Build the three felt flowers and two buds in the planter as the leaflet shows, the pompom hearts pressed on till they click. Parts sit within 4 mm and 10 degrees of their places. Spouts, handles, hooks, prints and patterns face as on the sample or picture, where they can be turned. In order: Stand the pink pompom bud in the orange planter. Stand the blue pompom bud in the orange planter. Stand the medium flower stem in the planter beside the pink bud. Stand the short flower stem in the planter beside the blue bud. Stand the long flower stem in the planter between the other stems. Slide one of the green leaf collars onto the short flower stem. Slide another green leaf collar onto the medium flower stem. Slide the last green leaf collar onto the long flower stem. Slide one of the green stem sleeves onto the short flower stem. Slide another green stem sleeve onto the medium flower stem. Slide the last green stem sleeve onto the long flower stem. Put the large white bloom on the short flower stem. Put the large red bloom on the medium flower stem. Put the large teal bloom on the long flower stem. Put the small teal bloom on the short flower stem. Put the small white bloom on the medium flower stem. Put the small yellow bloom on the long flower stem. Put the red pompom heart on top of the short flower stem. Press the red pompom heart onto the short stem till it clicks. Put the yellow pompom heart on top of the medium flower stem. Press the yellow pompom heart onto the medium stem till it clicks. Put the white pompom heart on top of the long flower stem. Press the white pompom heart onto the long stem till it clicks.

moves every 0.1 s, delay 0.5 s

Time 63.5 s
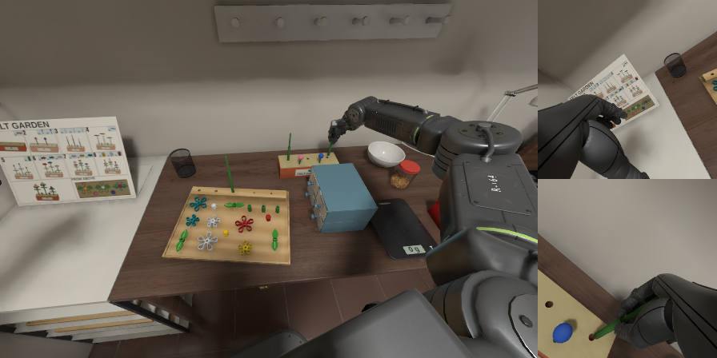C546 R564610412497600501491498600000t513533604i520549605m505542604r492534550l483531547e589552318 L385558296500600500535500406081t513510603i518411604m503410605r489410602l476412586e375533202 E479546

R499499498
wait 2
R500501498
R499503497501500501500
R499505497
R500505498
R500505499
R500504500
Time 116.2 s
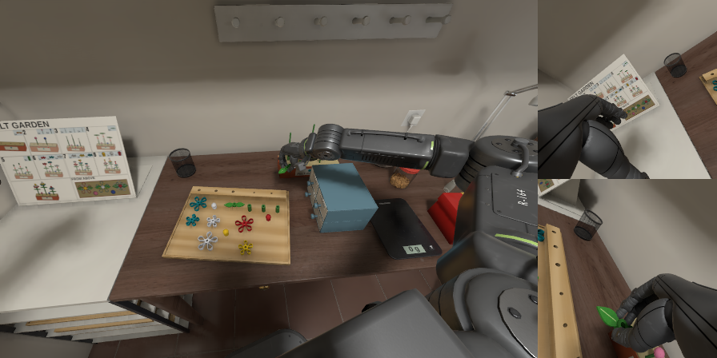C546 R516603376491598515447482583010t513527605i520549605m505550606r492534553l483534548e597554312 L385558296500600500535500407081t513510603i518411604m503410605r489410602l476412586e375533203 E479546

R506485530505523502500
R505488528504518501500
R505491527503512500500
R505496523502507500500
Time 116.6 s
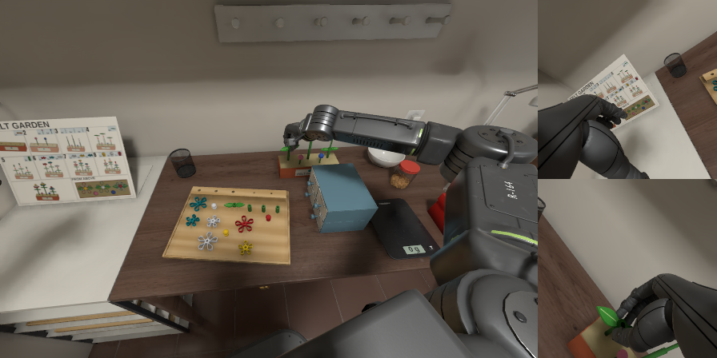C546 R519596390494598521469478592010t513527605i520549605m505550606r492534553l483534548e591552317 L385558296500600500535500407081t513510603i518411604m503410605r489410602l476412586e375533203 E479546

R504501517502505500500
hold
hold
R501500500
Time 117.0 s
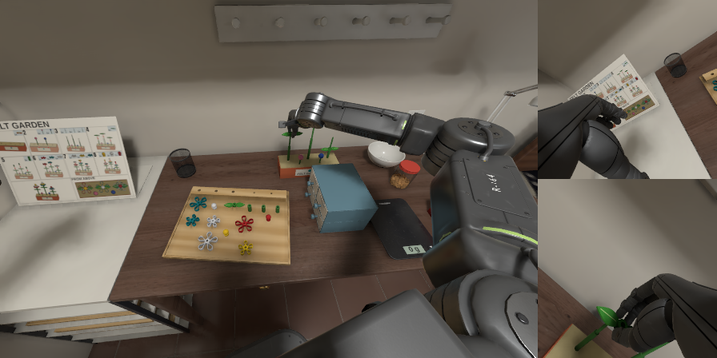C546 R521591401497597526492474596010t513527605i520549605m505550606r492534553l483534548e584551321 L385558296500600500535500407081t513510603i518411604m503410605r489410602l476412586e375533203 E479546

hold
hold
R497504501500498500500
R495508502500497500500
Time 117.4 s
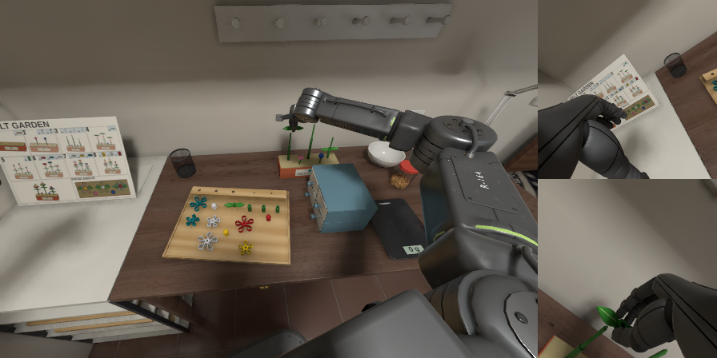C546 R522591406499596528497472596010t513527605i520549605m505550606r492534553l483534548e582552322 L385558296500600500535500406081t513510603i518411604m503410605r489410602l476412586e375533202 E479546

R495510502500497500500
R496509502
R498507500
R499506500500499500500
R501504499
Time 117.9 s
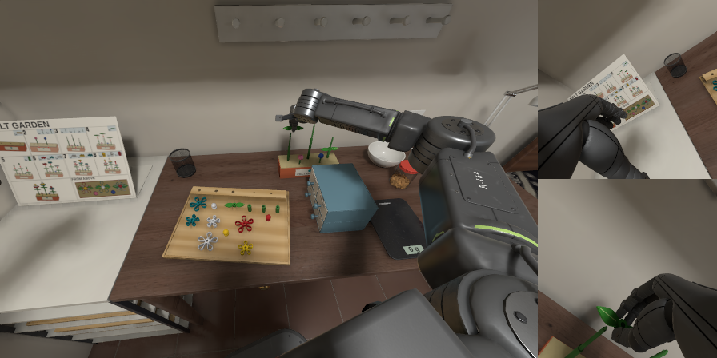C546 R522591407499596528496472596010t513527605i520549605m505550606r492534553l483534548e581552322 L385558296500600500535500406081t513510603i518411604m503410605r489410602l476412586e375533202 E479546

R501503499
R501502498
R501501497
R501501497
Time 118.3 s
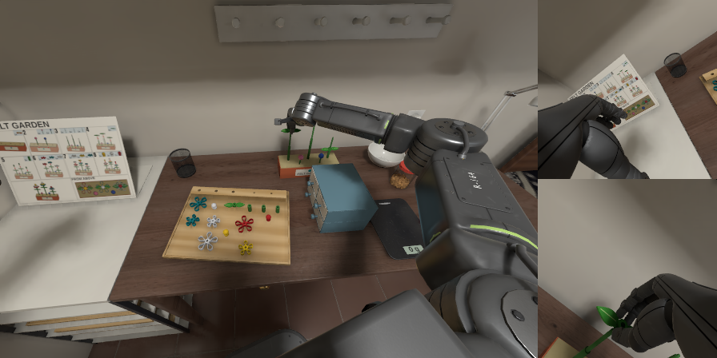C546 R520594407498596528494472596010t513527605i520549605m505550606r492534553l483534548e580554323 L385558296500600500535500406081t513510603i518411604m503410605r489410602l476412586e375533202 E479546

R501501498
R500501500
R500501502
R500501502497500499500
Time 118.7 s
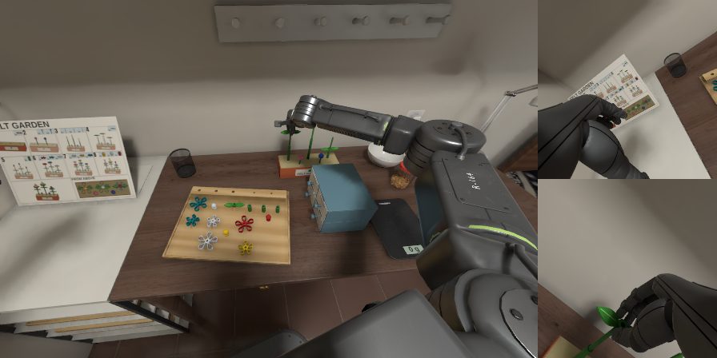C546 R520596407498596528494472596010t513527605i520549605m505550606r492534553l483534548e580554323 L385558296500600500535500406081t513510603i518411604m503410605r489410602l476412586e375533202 E479546

R500501503493500498500
R500501503487501497500e482491508 Le500499500
R499501503483500496500
R499500502486500496500
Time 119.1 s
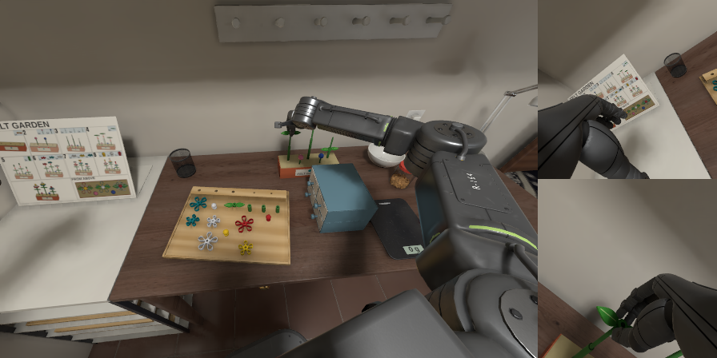C546 R520596407498596528494472596010t513527605i520549605m505550606r492534553l483534548e580554323 L385558296500600500535500406081t513510603i518411604m503410605r489410602l476412586e375533202 E479546

hold
hold
R501499499499500500500
hold
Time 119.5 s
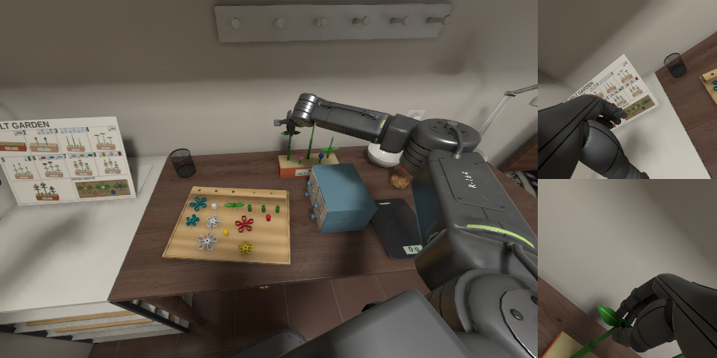C546 R520597408501599517493483598010t513527605i520549605m505550605r492534553l483534548e576552325 L385558296500600500535500407081t513510603i518411604m503410605r489410602l476412586e375533202 E479546

hold
hold
R501501499498500501500
R502501500495500502500
